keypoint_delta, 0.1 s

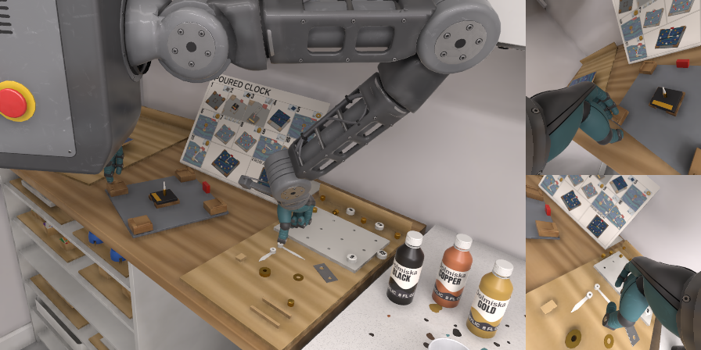R 90 552 819, -1 100 1, 39 0 92, 20, tips 17 22 106, 17 72 107, 6 44 74, -10 40 66. L -343 527 1015, 0 100 0, 2 0 -100, 30, tips 15 -24 124, 24 -69 125, 6 -69 125, -10 -40 66. Base. Camera 1522, 3 45 89, 100 -6 0

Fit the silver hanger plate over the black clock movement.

R526503478493500503509500494t500500500i500500500m500500500r500500500 L500500500500500496500500505t500500500i500500500m500500500r500501500 B500500500
